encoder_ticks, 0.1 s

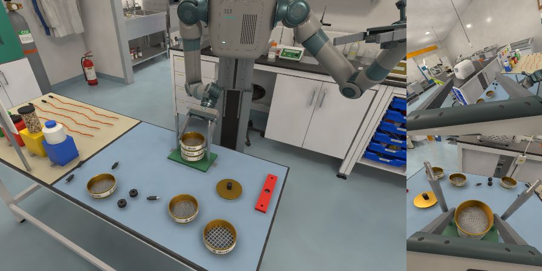R joints -14 2 -30 128 -41 -75 -138, 473 -151 97, 75 -24 -61, -31 -95 0, 114. L joints 15 45 34 120 115 -78 138, 493 361 557, 51 -86 -7, -84 -48 -27, 128. Torso joints 855. Base. Camera 1293 21 712, -81 -12 -57, -16 99 2
1889,2071,1709,3500,1582,1193,478,114,2219,2563,2438,3413,3358,1159,3618,128,855,0,0,2048

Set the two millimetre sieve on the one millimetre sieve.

1882,2068,1703,3510,1574,1188,476,114,2219,2563,2438,3413,3358,1159,3618,128,855,0,0,2048
